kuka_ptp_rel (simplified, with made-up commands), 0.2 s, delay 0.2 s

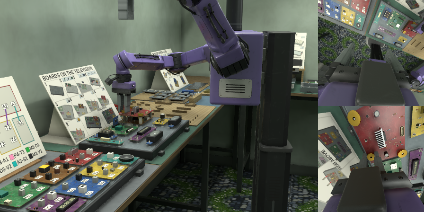R joints 67 42 109 102 -66 -119 -151, 496 -158 895, 0 0 -100, -93 38 0, 21. L joints 153 41 66 92 11 -140 103, 407 196 1287, 0 0 -100, 0 -100 0, 94. Torso joints 744. Base. Camera 133 1513 1275, 12 -97 -21, -99 -13 1

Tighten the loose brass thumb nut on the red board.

R: PTP_REL {A1 2.42, A2 0.58, A3 -2.88, A4 0.14, A5 0.40, A6 2.33, A7 24.72}
R: GRIP(0.2)
L: PTP_REL {A1 0.07, A2 0.00, A3 0.00, A4 0.06, A5 0.05, A6 0.00, A7 0.05}
